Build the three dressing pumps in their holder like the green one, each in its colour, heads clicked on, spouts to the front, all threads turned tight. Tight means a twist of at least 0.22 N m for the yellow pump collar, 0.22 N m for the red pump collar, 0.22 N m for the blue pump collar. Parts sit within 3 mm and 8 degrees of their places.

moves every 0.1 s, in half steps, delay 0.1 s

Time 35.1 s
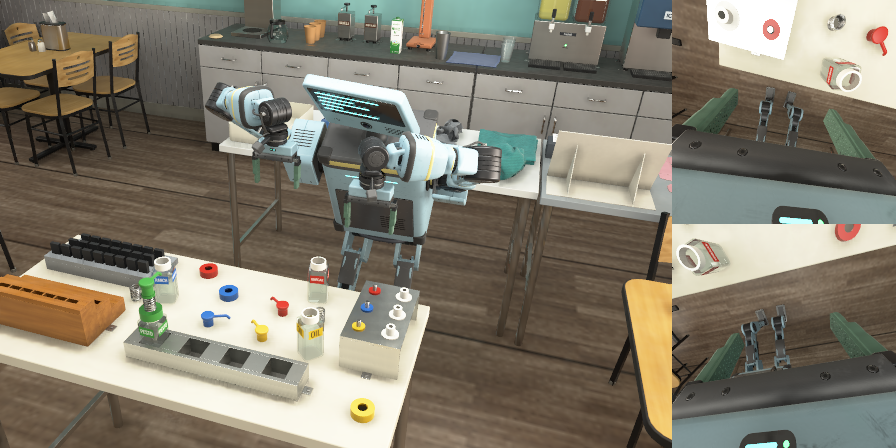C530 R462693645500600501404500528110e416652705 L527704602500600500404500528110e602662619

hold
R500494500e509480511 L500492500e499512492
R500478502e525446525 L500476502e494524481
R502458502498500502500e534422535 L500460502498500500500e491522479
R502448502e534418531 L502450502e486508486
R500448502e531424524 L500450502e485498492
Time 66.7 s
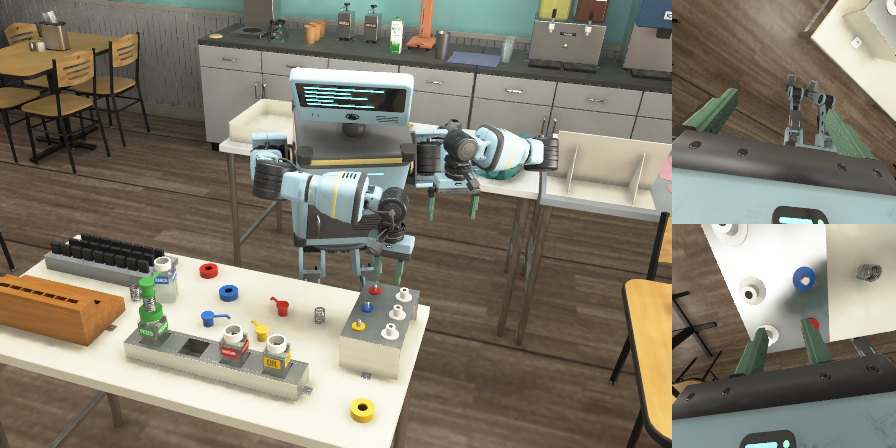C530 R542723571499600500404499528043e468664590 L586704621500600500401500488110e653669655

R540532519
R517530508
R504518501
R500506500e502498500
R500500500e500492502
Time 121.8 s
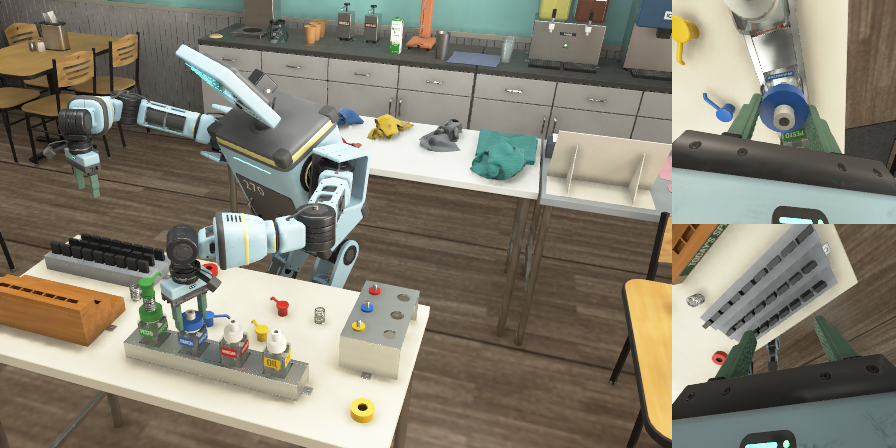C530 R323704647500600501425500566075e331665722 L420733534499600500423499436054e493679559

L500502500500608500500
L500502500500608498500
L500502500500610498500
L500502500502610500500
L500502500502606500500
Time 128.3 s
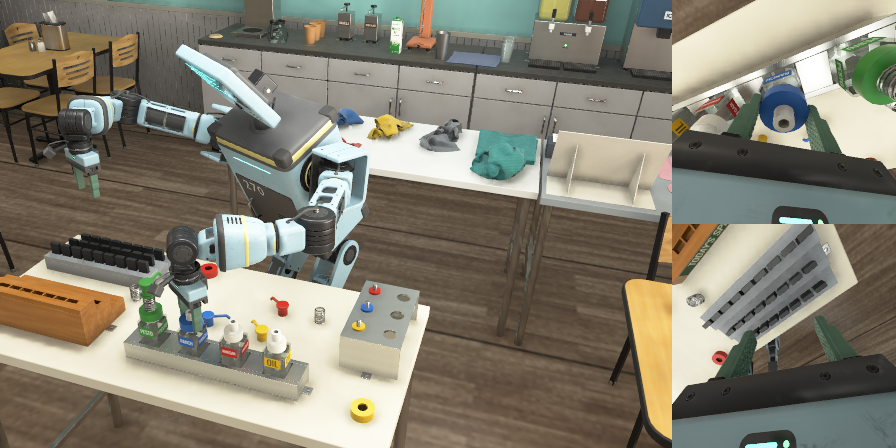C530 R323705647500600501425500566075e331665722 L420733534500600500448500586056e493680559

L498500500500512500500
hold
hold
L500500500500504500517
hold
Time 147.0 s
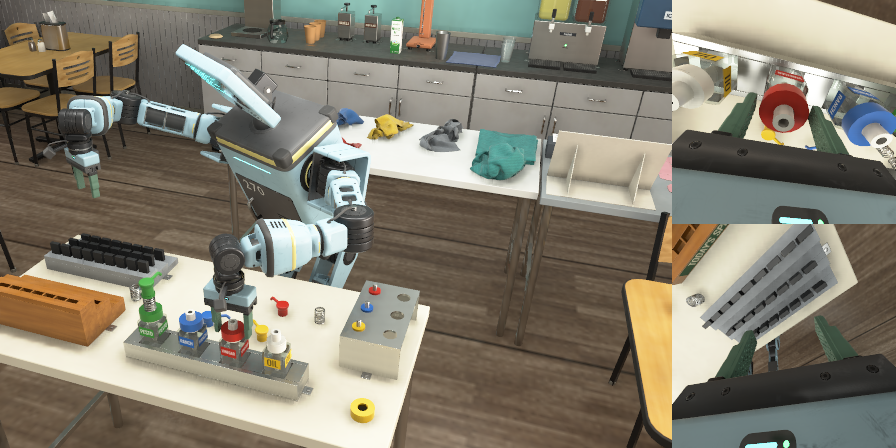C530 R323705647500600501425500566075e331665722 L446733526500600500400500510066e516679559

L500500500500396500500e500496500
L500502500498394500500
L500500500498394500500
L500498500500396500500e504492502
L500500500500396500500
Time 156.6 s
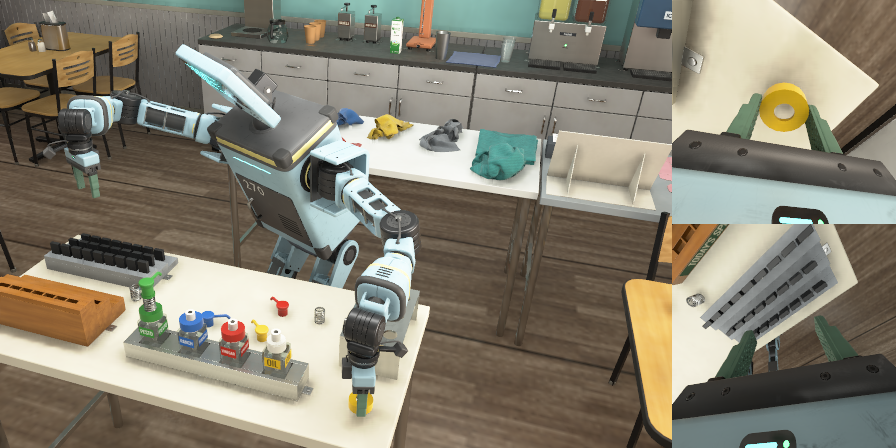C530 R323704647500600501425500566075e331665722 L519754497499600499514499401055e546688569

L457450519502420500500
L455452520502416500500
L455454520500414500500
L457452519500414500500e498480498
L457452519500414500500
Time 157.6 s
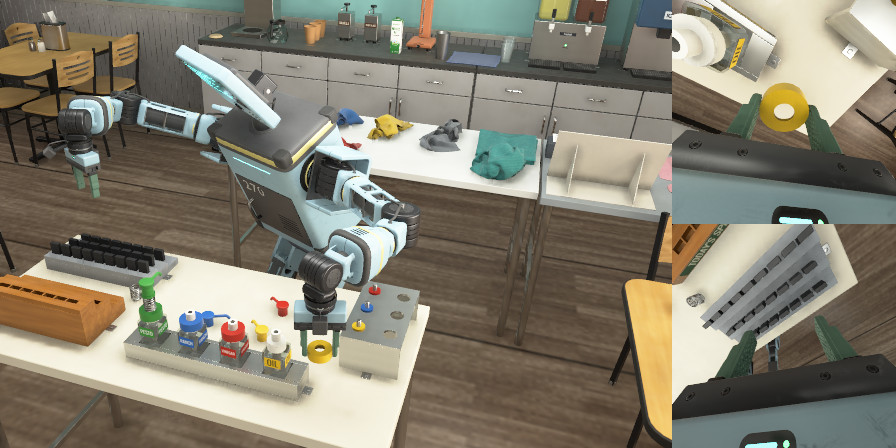C530 R323704647500600501425500566075e331665722 L495727507500600500598500518055e543681568

L457454521500414500500
L457452519500414500500e481480492
L457452519500414500500e475478493
L455462518500414500500e477480493
L455476520500414500500e479486493
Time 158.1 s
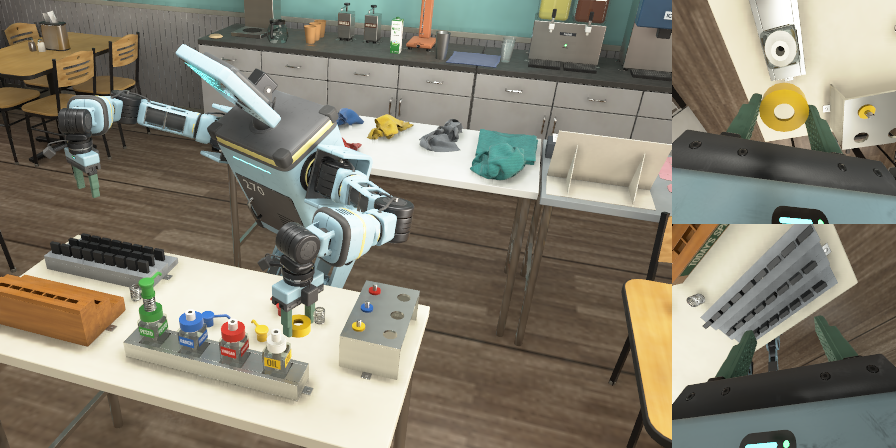C530 R323705647500600501425500566075e331664722 L484716512500600499561501579055e539676566

L455490518500414500500e482490496
L459512519502418500500
L466538516502432500500
L474554511500450500500
L487552504500472500500
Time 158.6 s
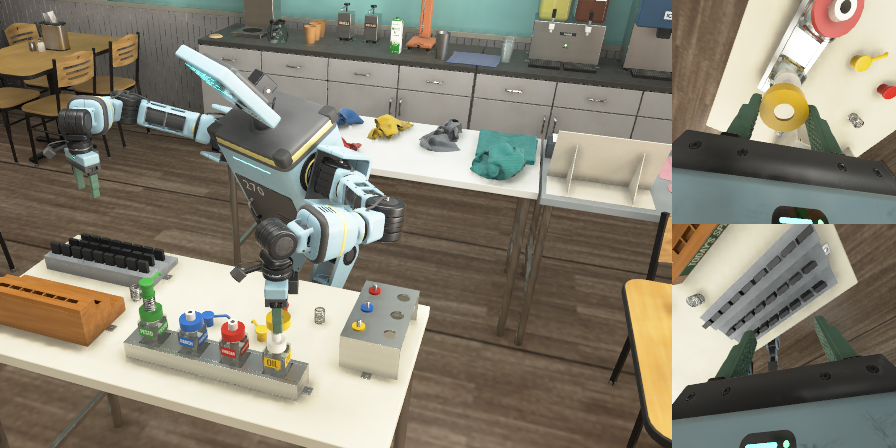C530 R323705647500600501425500566075e331665722 L473721518500600500490500600055e534676564

L496538501
L500524500
L502512500
hold
hold
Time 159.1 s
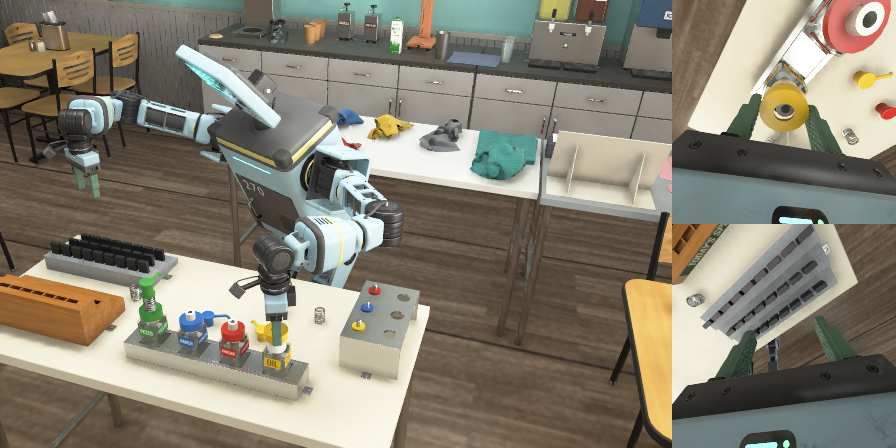C530 R323704647500600501425500566075e331665722 L472727518500600500486500599055e534678564

hold
L498502500
L498504502
L498510502
L500514500
L500518500
L500524500
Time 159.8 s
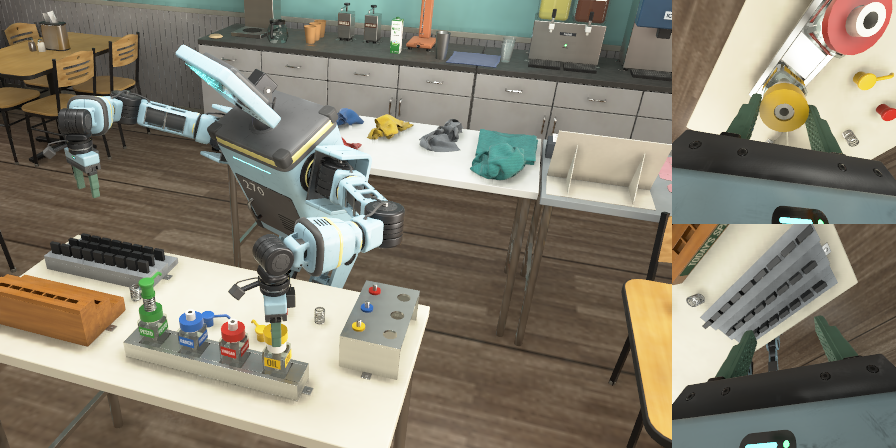C530 R323704647500600500425500566075e331665722 L472728518500600500486500599056e534679564

L502524500
L500514498
hold
hold
hold
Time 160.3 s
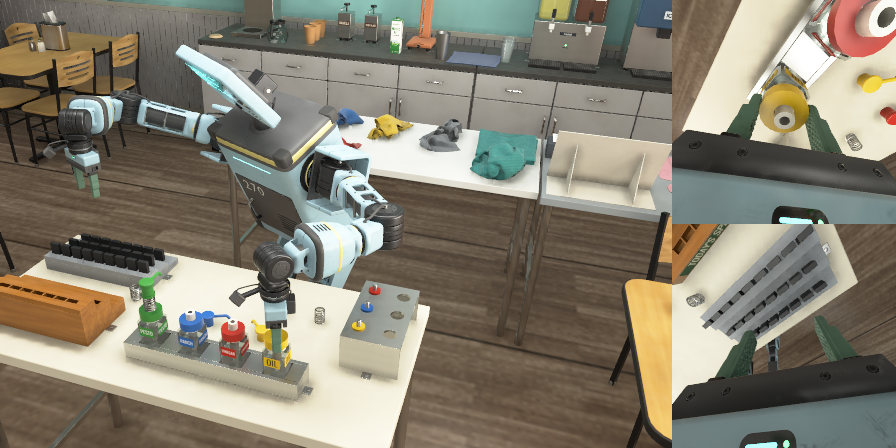C530 R323704647500600500425500566075e331665722 L472732518500600500486500599055e534680564

hold
L500504500498516500500
L500504500500538500500
L500504500500566500500
L500504500500592500500e500494500
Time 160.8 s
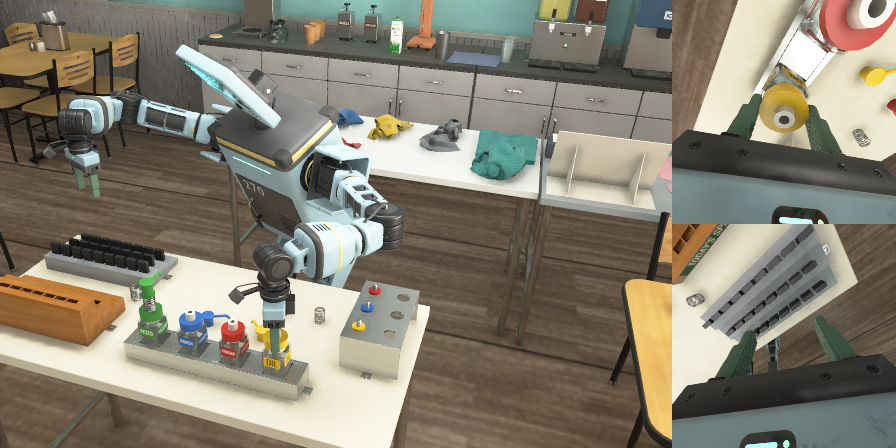C530 R323704647500600500425500566075e331665722 L472732518500600500506500600055e534680564

L500504500500604500500
L500504500500608500500
L500504500500608500500
L500504500500608500500
L500504500500608500500
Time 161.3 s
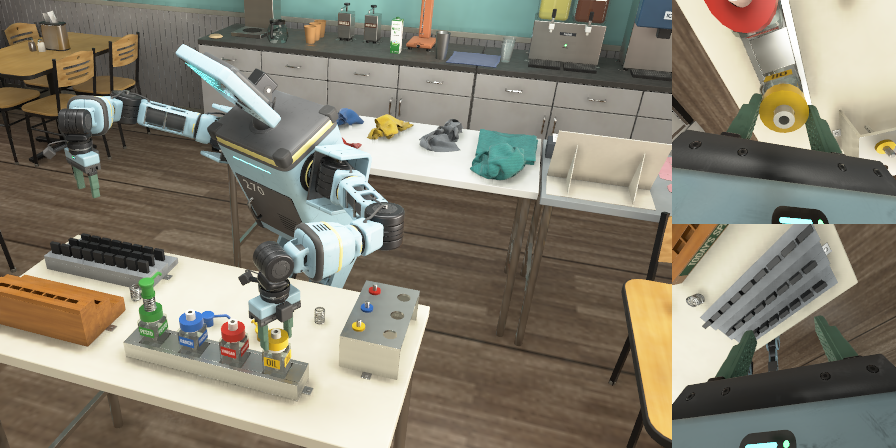C530 R323705647500600501425500566075e331665722 L472732518500600500586500551055e534680564

L500504500500606502500e502496500
L500504500502606502500
L500502500500608500500
L498502500500608500500
L500502500500606500500
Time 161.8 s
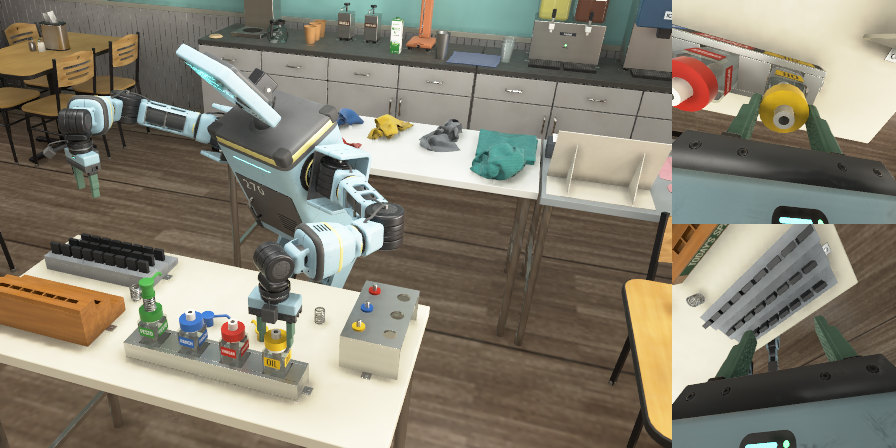C530 R323704647500600501425500566075e331664722 L472732518500600500593500463055e534680564

L500502500500606502500
L500502500502606502500
L500502500502606500500e500498500
L498502500500606500500
L498502500500606500500
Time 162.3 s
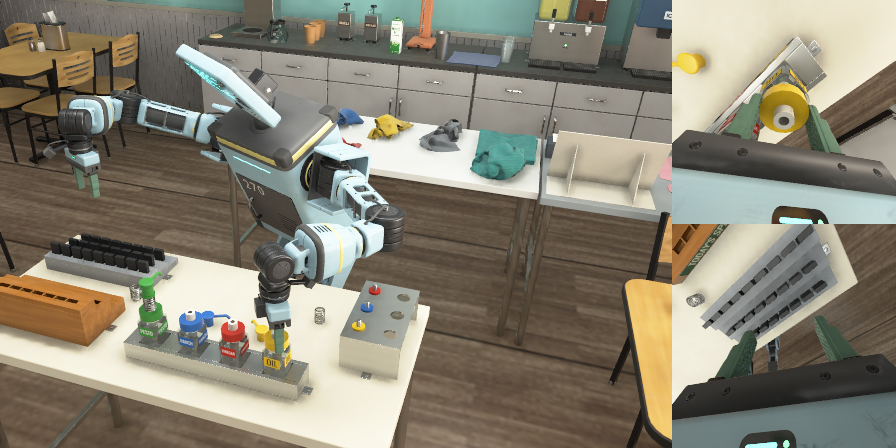C530 R323704647500600500425500566075e331665722 L472732518500600500518500402055e534681564

L500502500500606500500
L500502500502606500500e500498500
L500500500502606500500
L500500500500606500500
L500500500500606500500
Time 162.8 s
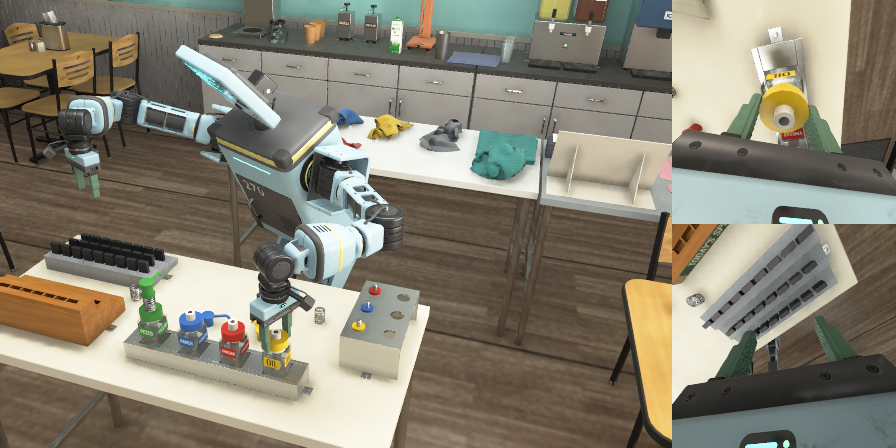C530 R323705647500600501425500566075e331665722 L472732518500600500427500432055e534681564

L500500500500606500500e500498500
L498500500500606500500
L498500500500606500500
L500500500500604500500
L500500500500594500500e500496500
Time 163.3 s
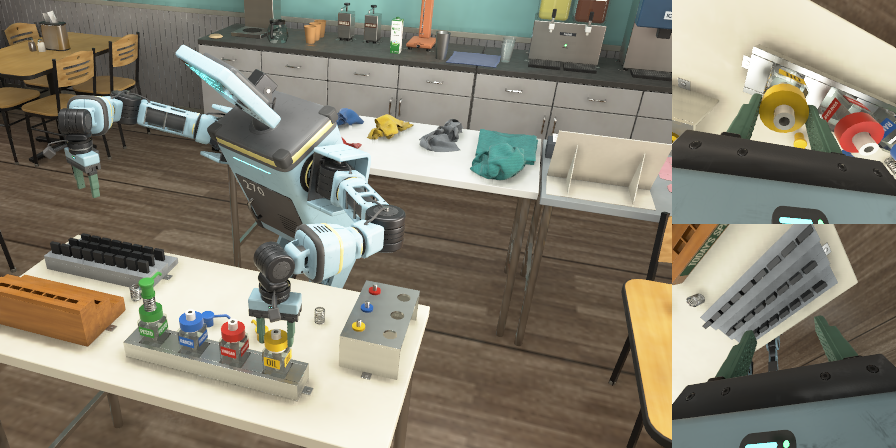C530 R323704647500600501425500566075e331665722 L472732518500600500406500535055e535682564

L500500500500576500512
L498500500500544500500
L500500500
hold
L500500500500494500500
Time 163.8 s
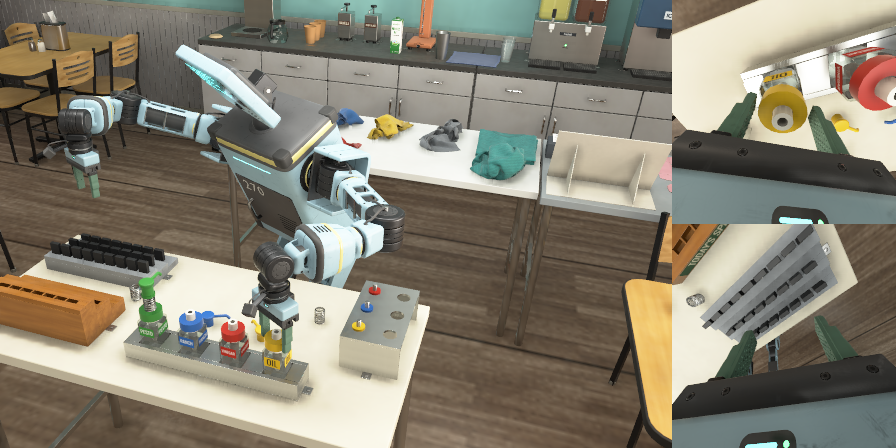C530 R323704647500600501425500566075e331665722 L472732518500600500432500573067e535681564

L500500500500470500500
L500500500500440500500
L500500500500416500500
L500500500500400500500
L500500500500396500500e500494500
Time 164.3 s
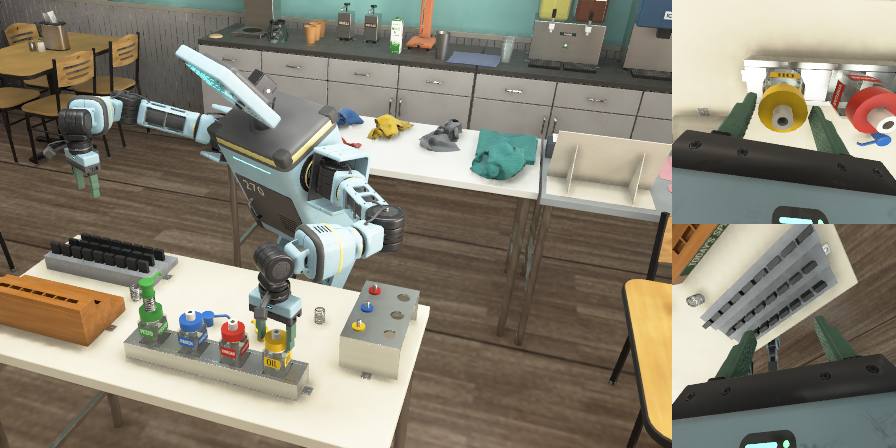C530 R323704647500600501425500566075e331665722 L472732518500600500408500539067e535682564

L500500500500396500500
L500500500500396500500
L500500500500396500500
L500500500500396500500
L500500500500394500500e500496500
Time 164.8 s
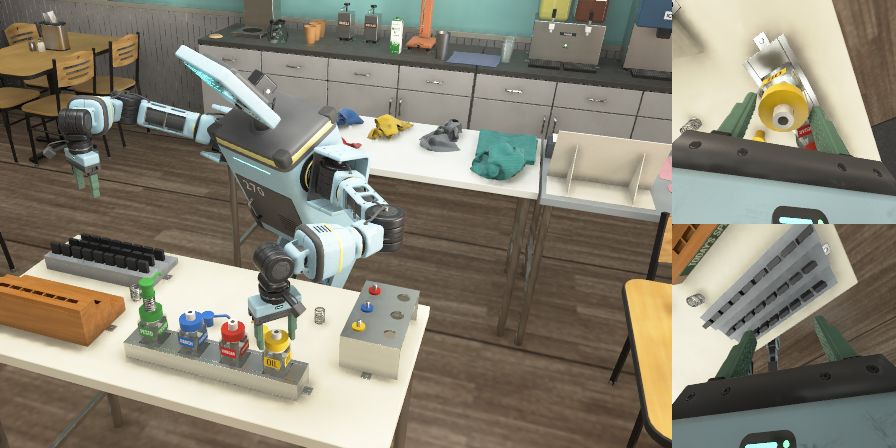C530 R323704647500600501425500566075e331665722 L472732518500600500423500437067e534681564

L500500500500394500500
L500500500500396500500
L502502500500396500500
L500500500498396500500e500494500
L500498500500394500500
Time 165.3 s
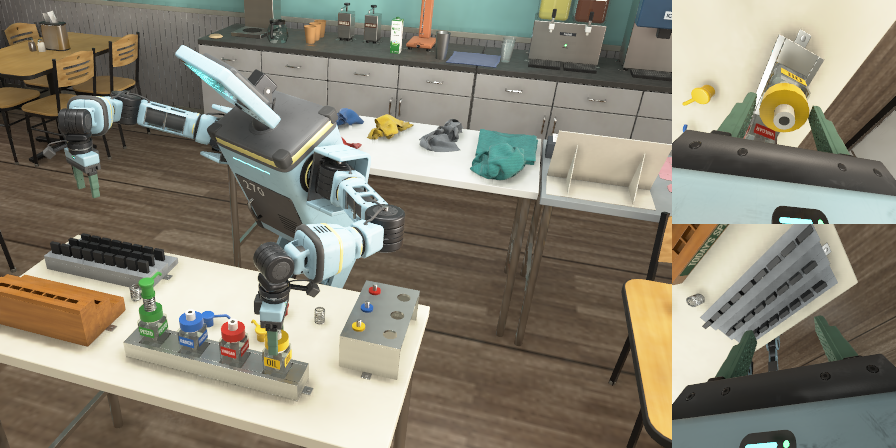C530 R323704647500600501425500566075e331665722 L472733518500600500512500401067e535681564

L500498500500394500500
L500502500500396498500
L500500500500398500500
L500500500500408500500e500494500
L500500500500426500500
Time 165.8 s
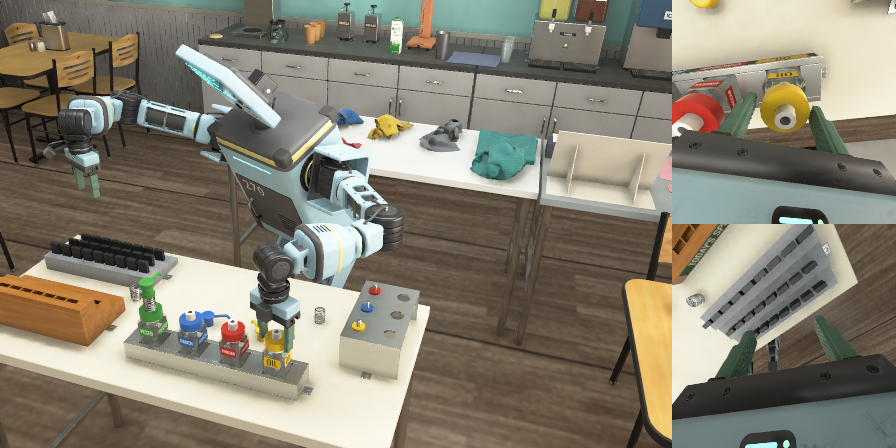C530 R323705647500600501425500566075e331665722 L472732518500600500585500447067e534681564

L500500500498456500500
hold
hold
L500500500500500500485
hold
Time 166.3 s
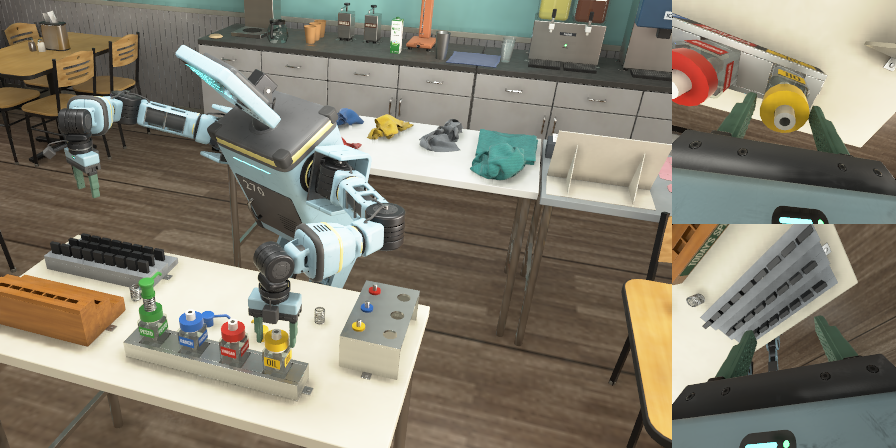C530 R323704647500600501425500566075e331665722 L472732518500600499598500480067e535680564

hold
hold
L500500500502504500500
L500502500502518500500
L500502500500536500500
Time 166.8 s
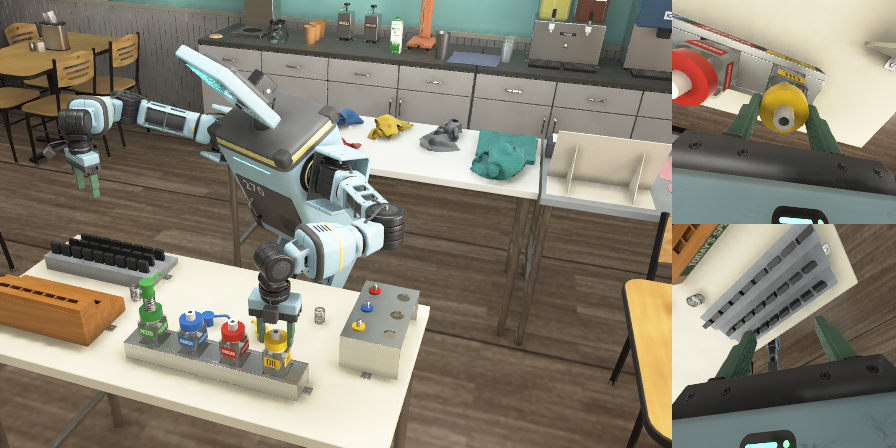C530 R323704647500600501425500566075e331665722 L472732518500600500598500479055e535680564

L500504500500568500500
L500504500500596500500
L500502500500608500500
L500502500500608500500e496496498
L498502500500608500500
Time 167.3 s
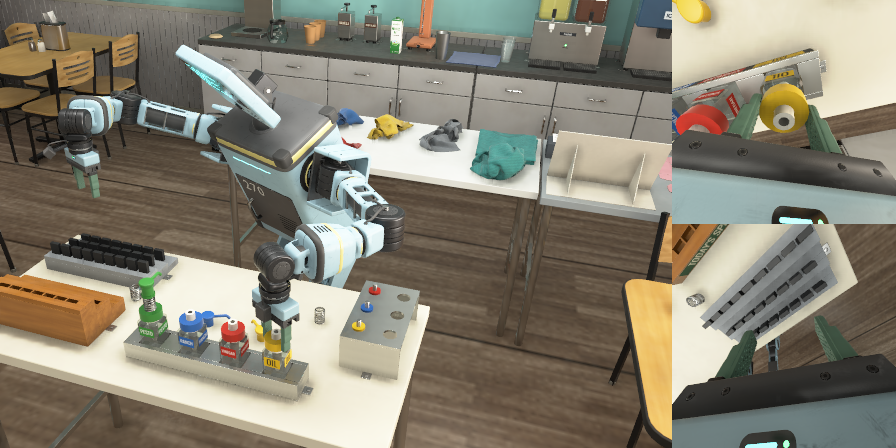C530 R323704647500600501425500566075e331665722 L472733518500600500554500416055e535681564

L498502500500610500500
L500502500500608500500
L500502500500608500500
L500502500500610500500e500496500
L500502500500610500500
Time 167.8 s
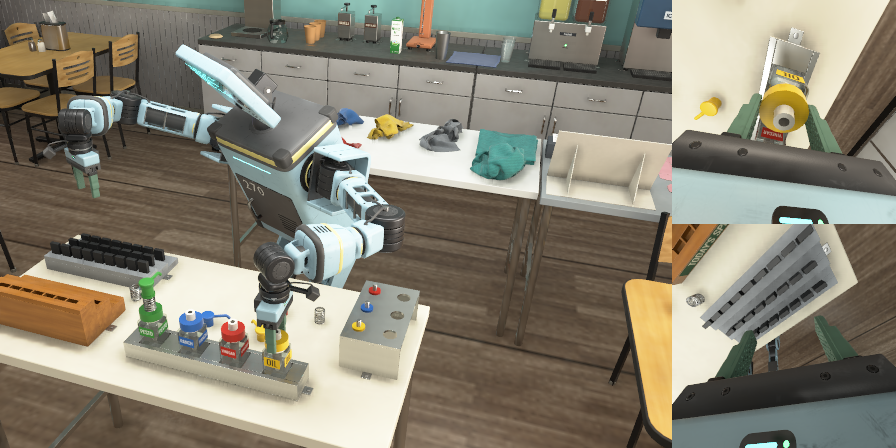C530 R323705647500600501425500566075e331665722 L472733518500600500465500406055e535681564

L498502500500610500500
L498502500500608500500
L498500500500608500500
L500500500500610500500
L500500500500610500500e500494500
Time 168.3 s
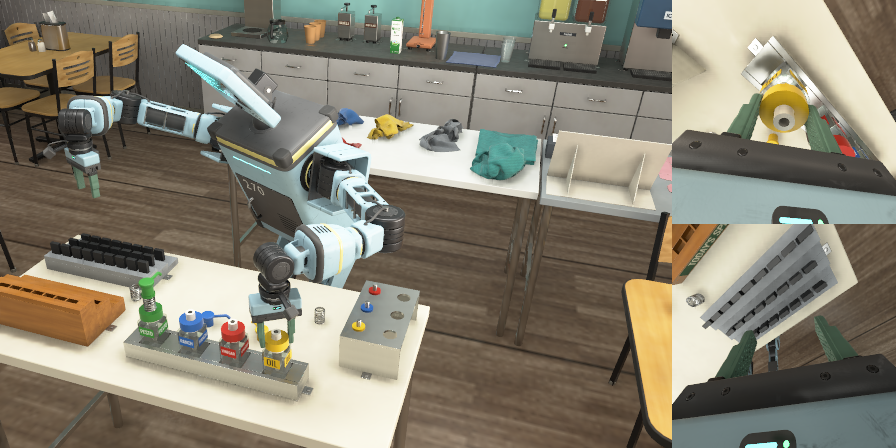C530 R323705647500600501425500566075e331665722 L472733518500600500401500483055e534682564

L498500500500606500500
L498500500502594500500
L498500500502578500500
L500500500500546500500
hold
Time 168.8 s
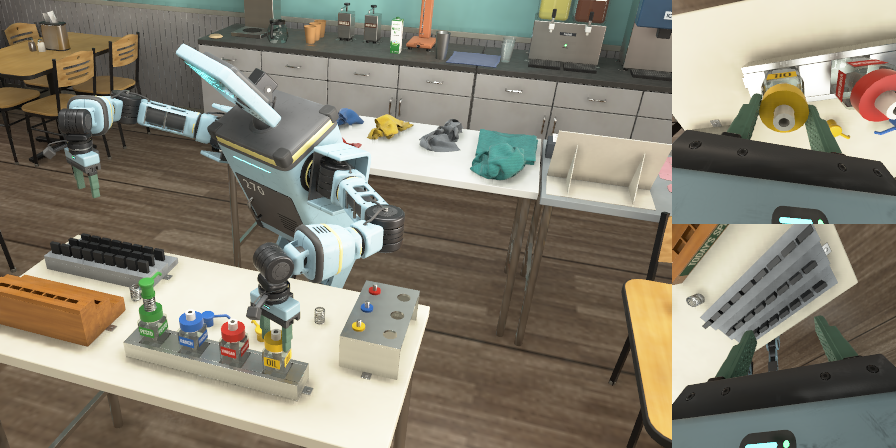C530 R323704647500600501425500566075e331664722 L472733518500600500430500571055e534681564

L500500500500502502500
hold
hold
L498500500500500500512
hold
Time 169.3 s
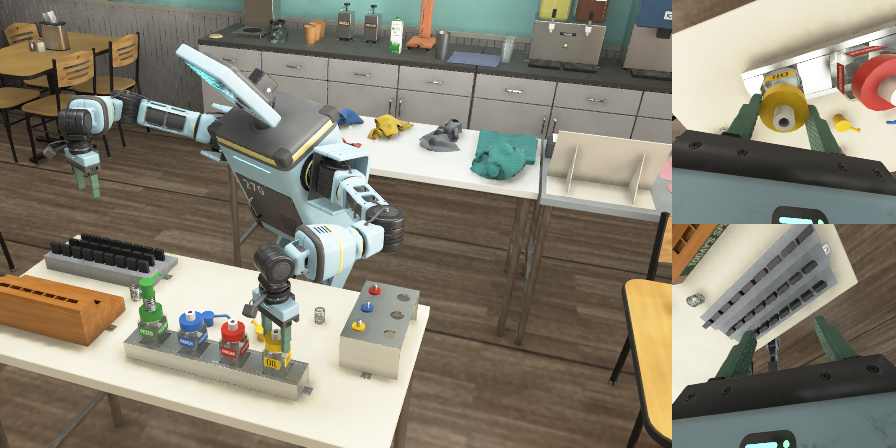C530 R323704647500600501425500566075e331664722 L472733518500600500432500573055e535682564

hold
hold
L502500500500494500500
L500500500500468500500
L500500500500440500500
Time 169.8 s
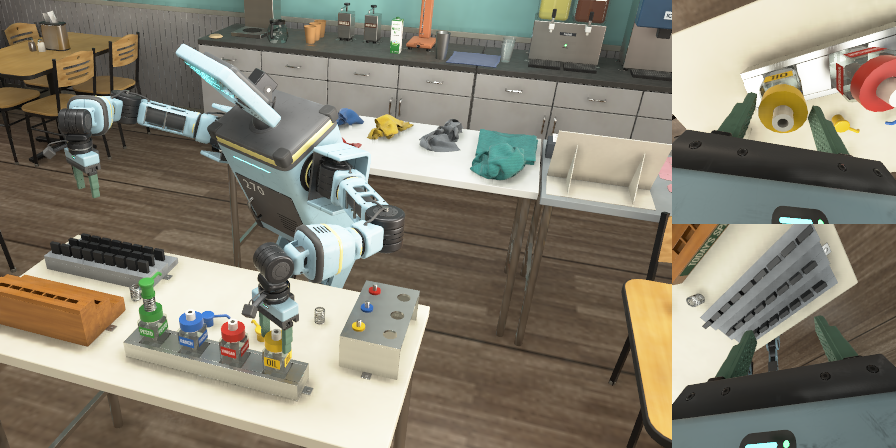C530 R323704647500600501425500566075e331664722 L472733518500600500430500572067e534682564

L500500500500416500500
L500500500500402500500e500494500
L500500500500396500500
L500500500500394500500
L500500500500394500500
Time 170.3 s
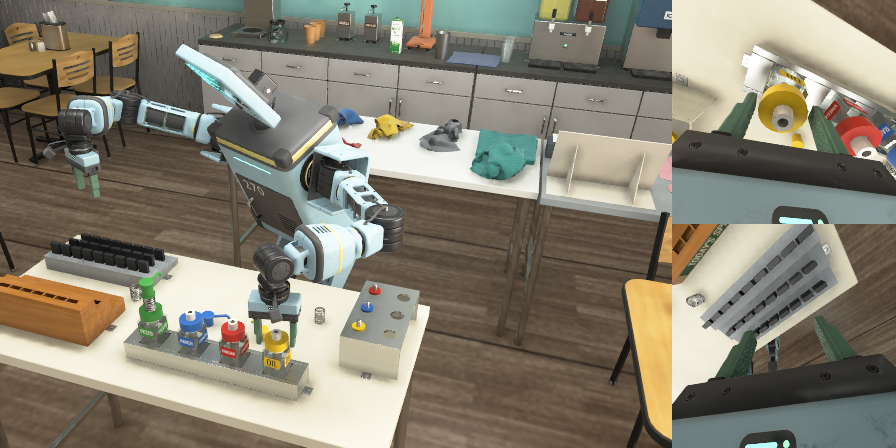C530 R323705647500600501425500566075e331665722 L472733518500600500400500501067e534681564

L500500500500394500500
L500500500500396500500e500494500
L500500500498396500500
L500498500498394500500
L502500500500394500500
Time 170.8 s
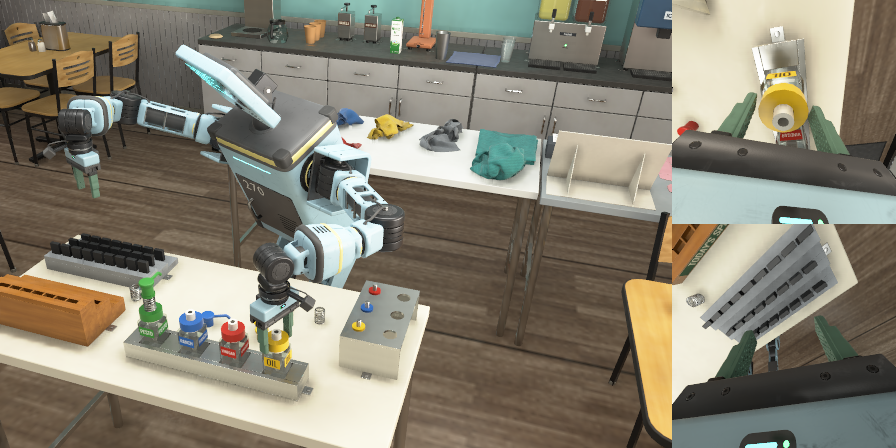C530 R323705647500600501425500566075e331665722 L472733518500600500445500416067e534681564

L500500500500396500500
L500500500500396500500e500494500
L500500500500396500500
L500500500500394500500
L500500500498396500500
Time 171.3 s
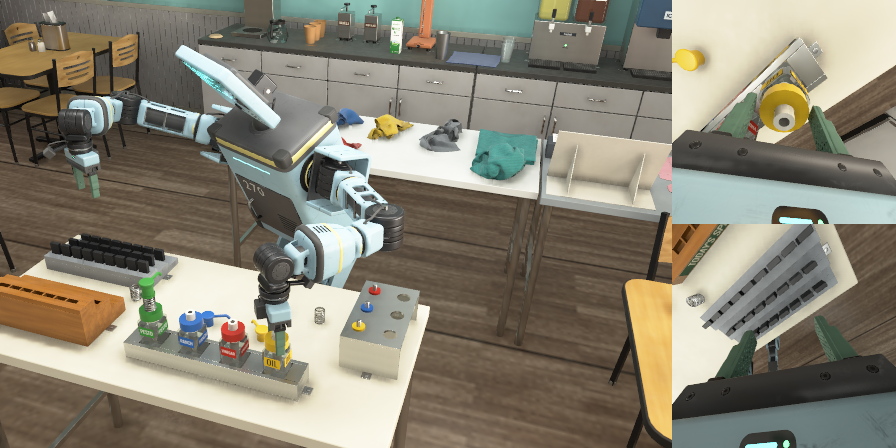C530 R323704647500600501425500566075e331665722 L472733518500600500550500413067e534681564

L500500500498398500500
L500500500500408500500e500496500
L500500500500426500500
L500500500500458500500
L500500500500486500500
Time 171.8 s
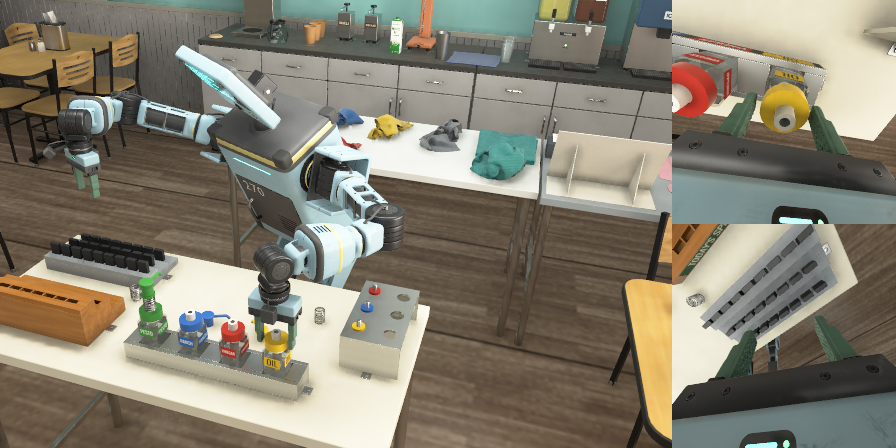C530 R323705647500600501425500566075e331665722 L472733518500600500596500474067e534680564

hold
L500500500500500500483
hold
hold
hold
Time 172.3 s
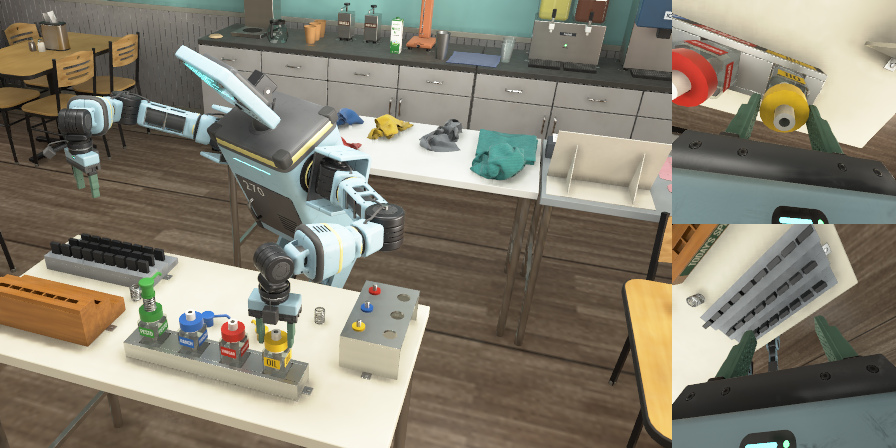C530 R323704647500600501425500566075e331665722 L472733518500600500598500480055e534680564

L500500500500504500500
L500502500500516500500
L500504500500536500500
L500504500500568500500
L500504500500594500500
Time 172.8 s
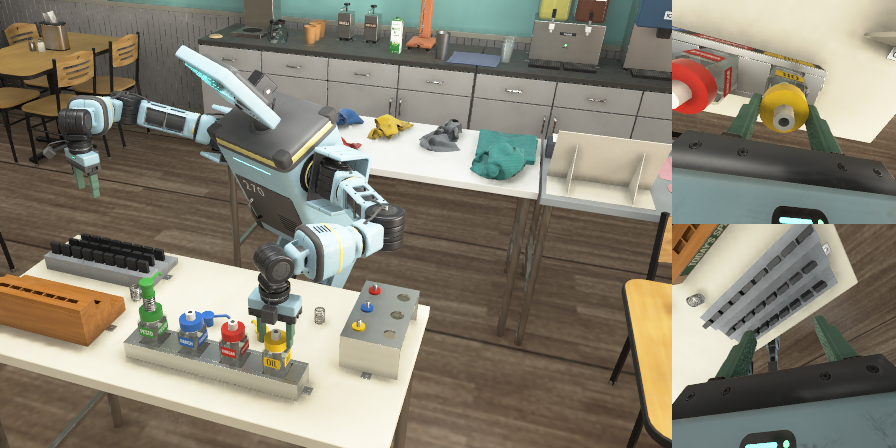C530 R323704647500600500425500566075e331665722 L472733518500600500592500461055e534681564

L500504500500608500500e500496500
L500504500500610500500
L500504500500608500500
L500504500500610500500
L500502500500610500500
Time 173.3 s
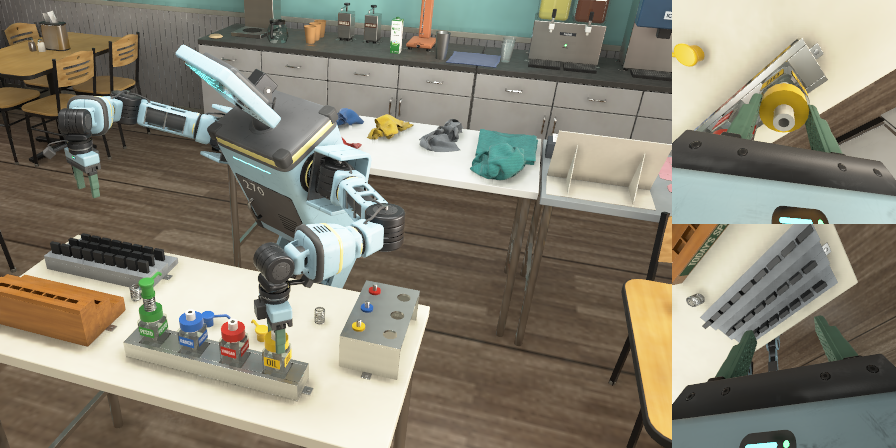C530 R323705647500600501425500566075e331665722 L472733518500600500516500401055e535681564

L500502500500608500500e500498500
L500502500500608500500
L498502500500608500500
L498502500500610500500
L500502500500610500500
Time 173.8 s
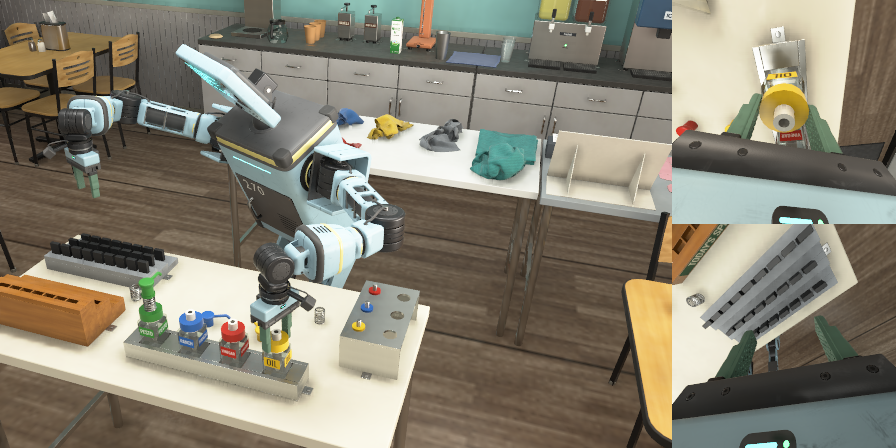C530 R323704647500600501425500566075e331665722 L472733518500600500430500429055e534681564

L500502500500608500500e502498500
L498502500500608500500
L498502500500610500500
L498502500502608500500
L498500500502596500500e498496500
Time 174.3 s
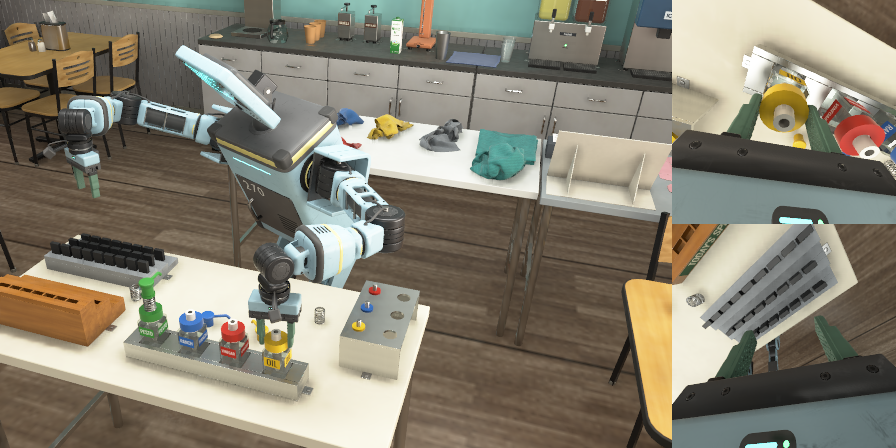C530 R323704647500600500425500566075e331665722 L472733518500600500406500534055e534682564

L498500500500578500500
L498500500500550500500
hold
hold
hold
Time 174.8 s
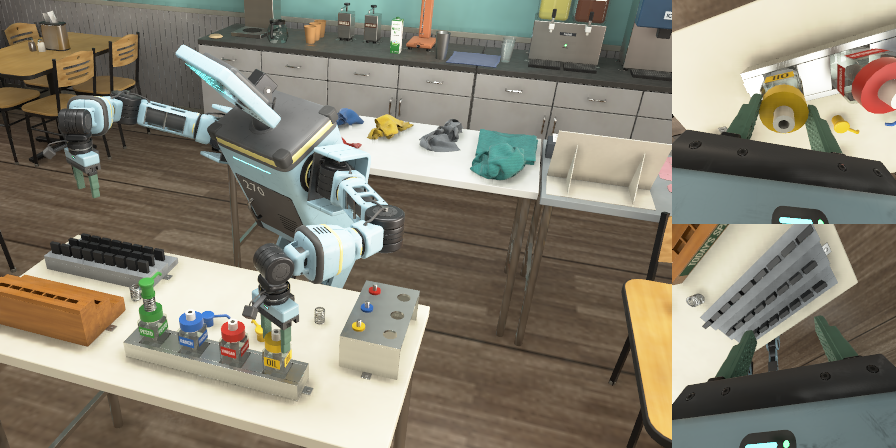C530 R323704647500600501425500566075e331665722 L472733518500600500430500572055e534681564

L500500502500504500518
hold
L500500500500502500500
hold
L500492500
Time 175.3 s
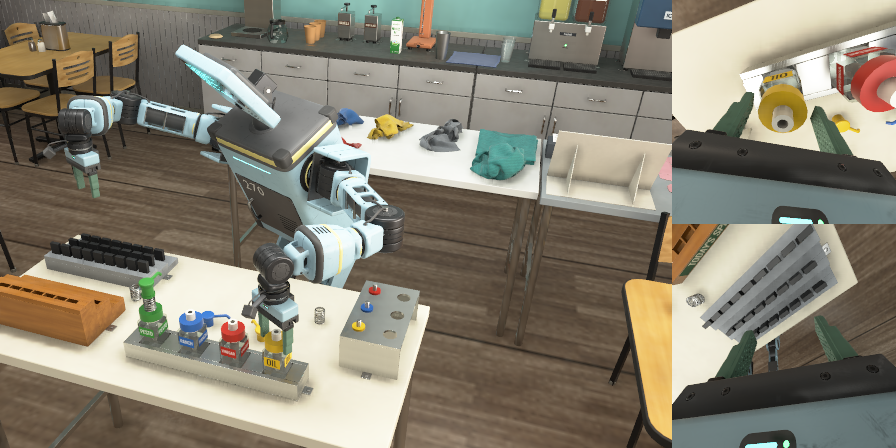C530 R323704647500600501425500566075e331665722 L472733518500600500431500573073e534681564

L500478500
L498458502500500500477
L491438507500498500500
L473440519500496500500
L453460534500494500500
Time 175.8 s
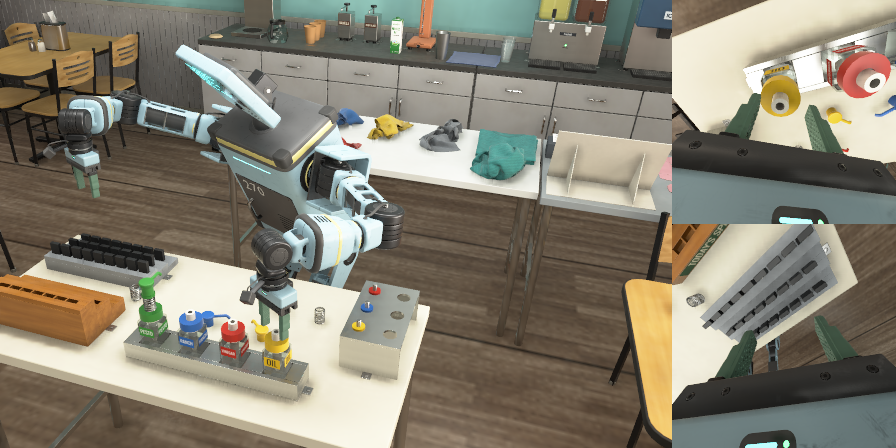C530 R323704647500600501425500566075e331665722 L469721520500600500430500572050e532678563

L435484548500490500500
L422502559500488500500e461488489
L415512564500488500500e451488488
L413512562500488500500e447492489
L413512563500488500500e443492491
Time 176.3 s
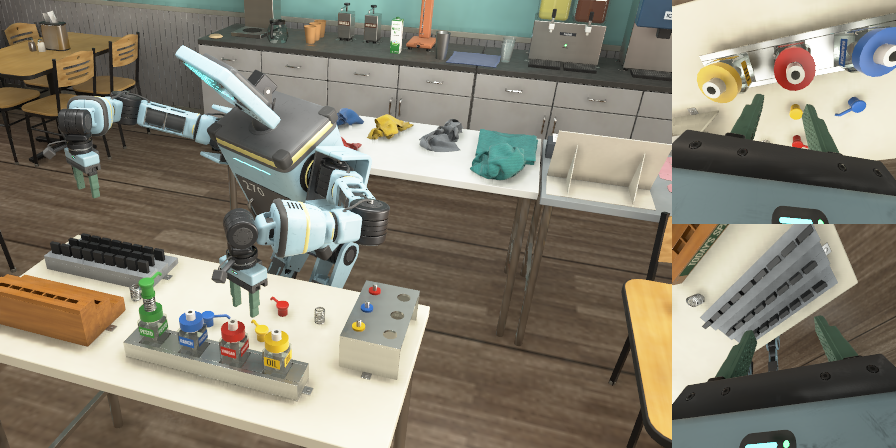C530 R323705647500600501425500566075e331665722 L451721534500600500424500565050e524676561

L415512564500488500500
L415516566502488500500
L415516564502488502500
L413512563500488502500
L415512562500488500500e423494504
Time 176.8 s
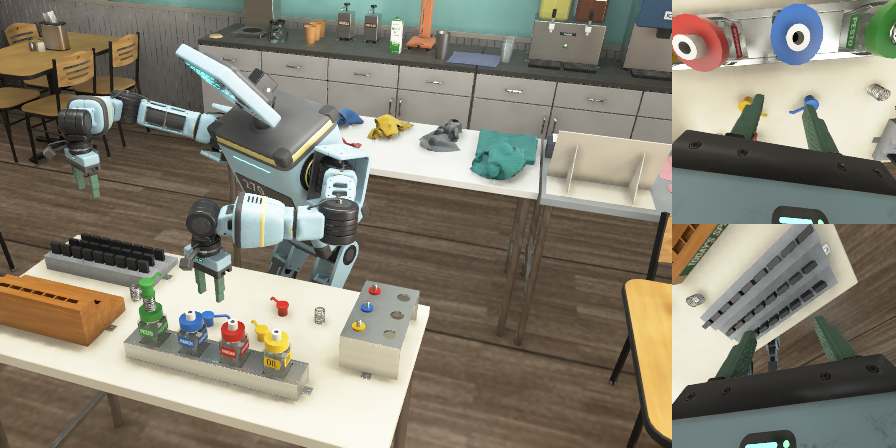C530 R323705647500600501425500566075e331664722 L427725552500600500417500556050e506675559

L413512563500486500500e416492509
L413512563500486500500e418498514
L413512563500488502500e413498519
L415516562500488502500
L417520562500488500500
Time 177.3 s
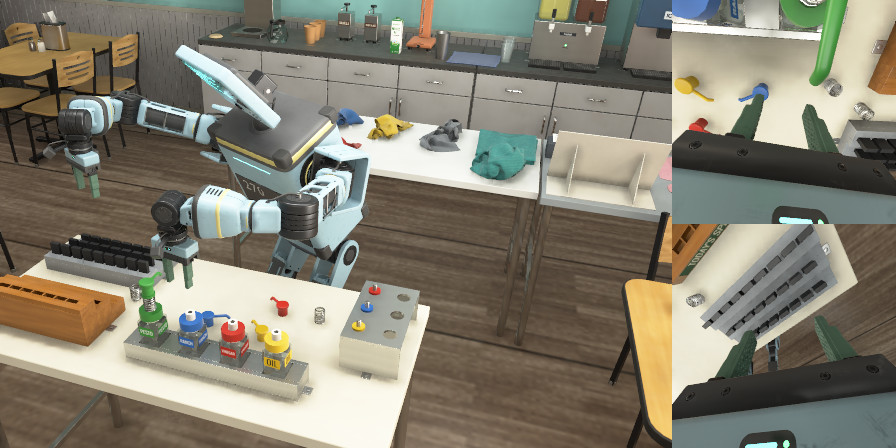C530 R323704647500600501425500566075e331665722 L404728569500600500411500545050e483674562

L419532562500490500500
L420540560500490502500
L420540558500488502500
L420540558500488500500
L420540560500488500500
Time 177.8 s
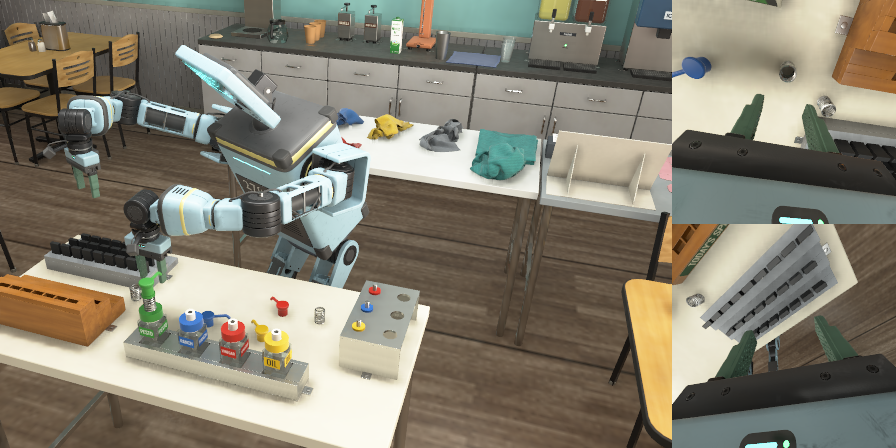C530 R323704647500600501425500566075e331665722 L379739588500600501406500534050e455680575

L426542555500490502500
L433544550500490502500
L449542536
L473538521498496502500
L491526505
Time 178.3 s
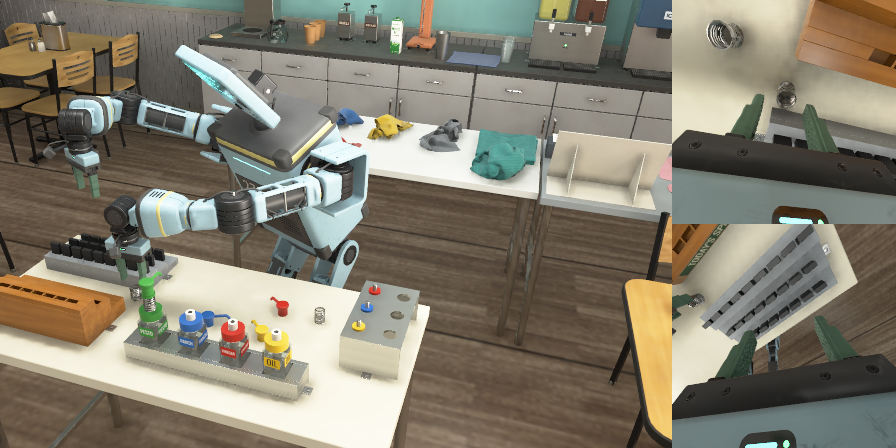C530 R323704647500600501425500566075e331665722 L364750600500600500403500526050e440687589

L498510500500500500500
hold
hold
L500500500
L502506500
L502518502
